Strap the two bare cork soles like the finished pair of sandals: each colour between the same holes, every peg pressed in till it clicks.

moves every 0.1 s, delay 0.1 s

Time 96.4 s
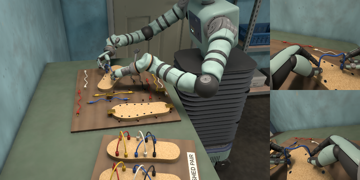C534 R461644514533545417407500463000t513529605i514547606m505537562e519632612 L473643494452562563580500560001t512472604i514453606m505463562e567618431

R501497501t501514496i502489495m500500499 L501498501t501495499
R501499502t500502500i500497499m501500500 L501499500t501486496i502511495m500500498
R501501502t500501500 L502500499t500495500i501504499m500500501
R500503502t501510497i502489496m500500499 L502502498t500499500i500501500m500500501
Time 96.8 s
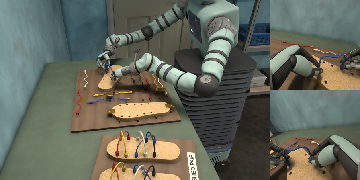C534 R460644514533545417407500463000t513530604i514545606m505537562e519632612 L473643494452561563580500560000t513469604i514457605m505463561e568618431

R500506503t502521491i504478489m500500497 L502505498t500495498i501507498m499500500
R499509502t503527487i506473485 L501508498t500492497i501509497m500500498
R499512501m500500497 L499511499t500493498i501507497
R499512501i505474485m500500497 L499512500m500500498
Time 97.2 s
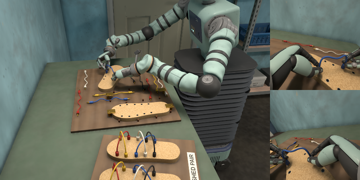C534 R460645514533544417407499463000t514531604i514543605m506537560e520632611 L473645493452561563580500560000t514471604i514458605m505463561e569619431

R499511500t503527487 L499510500
Ri505473484m500500497 L499508499
R500510500 L499508499
Ri505473484m500500498 Li501507498
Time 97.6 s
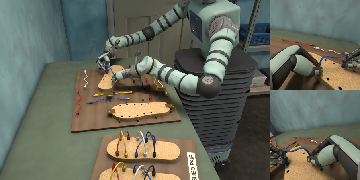C534 R460646515533544416407499463000t514531604i515543605m506537556e520633610 L473646494452561563580500560000t516470604i514457605m505463559e569620431

Rm500500498
R500509500t502526488i505475486m500500498
R500507500t501522491i503478489m500501498 L499504500
R500504500t501520491i503480490 L499502500m500500499
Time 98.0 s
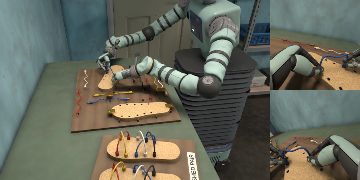C534 R460646515533544416407499463000t514531604i515543605m506537554e520633611 L473646493452561563580500560000t517471605i514458605m505463559e568620431

R500501500t500514494i502488494m500500501 L499500500t496495498i500501499m501500500
R501499500t499502499i499503499m500499506e498497503 L500497500t496502500i499491501m500500502
R501498500t498493500i498513500m500500507e498496503 L500497501t496506500i499485501m500500503
R501497501t498491500i497514500m500501506 L501497500t496506500i499486500m500500503
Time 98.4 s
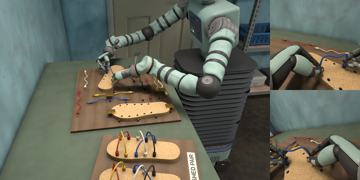C534 R460646515533545417407500463000t514530604i515545605m506537557e519632612 L473646493453561563580500560001t516473605i514455605m505464560e568619431

R501496502t498490500i498512500m500500505 L503495498t497505500
R501494505t499495500i499505500m500500502 L506492496499500500500i499497500
R500490511501500501500t500499500i500501500 L506489493498502499500t500501500
R499486515503500501500m500500501 L505488491497505498500
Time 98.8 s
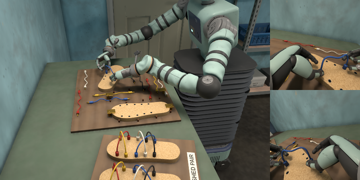C534 R459645515533545417407500463013t512521604i513557605m506537562e518631613 L474644492453562563580500560012t512478605i513443605m505464562e569618430

R500481516506501502500 L501491492494509497500
R503476515508501503500 L497493493492512495500
R505473513510501504500 L495493494490514495500
R507472512512500504500 L494493495490515496500
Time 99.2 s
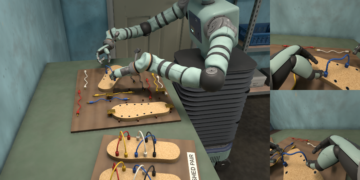C534 R459636522530555422407500465013t513522604i513557605m506537563e514623622 L474641488466571562588501547012t513478605i512443606m505464562e568603426

R508471512512500504500 L494493495490514496500
R508472511512501505500 L494493496489514497500
R508472511512501505500 L494494496489515498500
R507472511512500504500t500498500i500502500 L495495496489515498500
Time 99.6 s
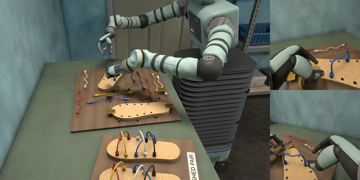C534 R462624528524571433406500466013t513522604i513557605m506537563e510612627 L471639485483581556597502526012t513478605i512443606m505464562e563594426

R507472511512500504500 L495495496489514498500
R508471511513501504500 L494497496489514499500
R508472511513501504500 L494498496488514500500
R507472511512500504500 L495498496488514501500
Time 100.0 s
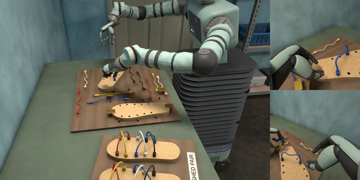C534 R465613533518584448405500467015t512520604i513559605m506537563e507598629 L469638482496590543600502504012t513478605i512443606m505464562e558591429

R507475510511500503500 L495498496489514501500
R506479508509501503500 L495498496489514502500
R504486505506501502500 L495498496489515503500
R503493503503500501500 L495498496489514503500
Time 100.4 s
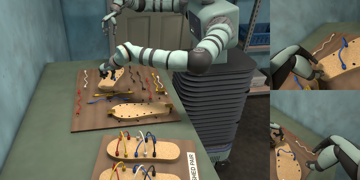C534 R467603537513591461405500468016t512520604i513559605m506537563e506588629 L466638480502596528598503481012t513478605i512443606m505464562e554592431

R501496502 L494498496489514503500
L495498496490514504500
R501499501 L496498497490514505500
L496498496490514505500
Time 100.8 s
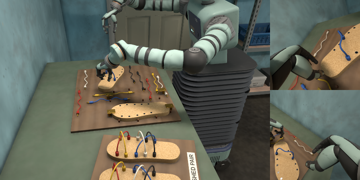C534 R467602537512592463405500468016t512520604i513559605m506537563e506587629 L463638477501599512591504460012t513478605i512443606m505464562e551592433

L495498495491514506500
L496499496491514507500
L497500496491513507500
L497501496491513507500e497502503
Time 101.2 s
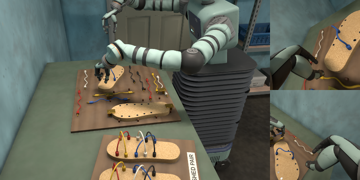C534 R467603537512592463405500468016t512520604i513559605m506537563e506587629 L461638474492600498580505440012t513478605i512443606m505464562e550594434

L497502497492514508500
L498504497493514508500
L499506497493513508500
L499505498493514509500
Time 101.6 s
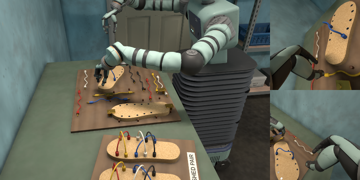C534 R467603537512592463405500468016t512520604i513559605m506537563e506587629 L459640472479597489565505424012t513478605i512443606m505464562e551596434

L499506498494514510500
L499505497495514510500
L499505496495514510500
L499506496496513510500
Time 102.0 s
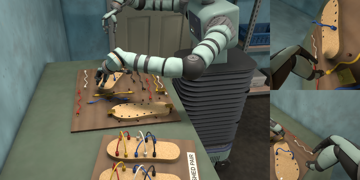C534 R467603537512592463405500468016t512520604i513559605m506537563e506587629 L457643470462592487546506411012t513478605i512443606m505464562e553601434

L499507497496513510500
L498506497497514510500
L498505496498513510500
L499504498498510509500
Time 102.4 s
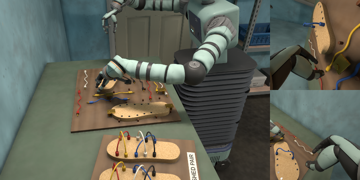C534 R467603537512592463405500468016t512520604i513559605m506537563e506587629 L455646468446584492525507403012t513478605i512443606m505464562e554608434

L500502499498507506500
L501501500499504503500
hold
hold
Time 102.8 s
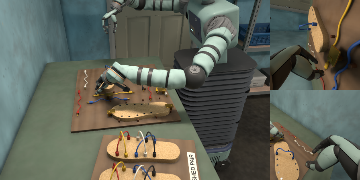C534 R467603537512592463405500468016t512520604i513559605m506537563e506587629 L455648468440580496516507401012t513478605i512443606m505464562e555611435

hold
L501502501
L501506501
L501510501
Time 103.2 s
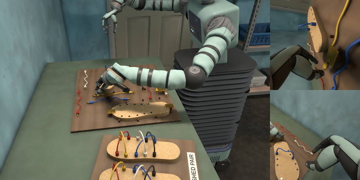C534 R467603537512592463405500468016t512520604i513559605m506537563e506587629 L455649468440580496516507401012t513478605i512443606m505464562e555612435

L501512502
L501510502
L501506501
L501503501
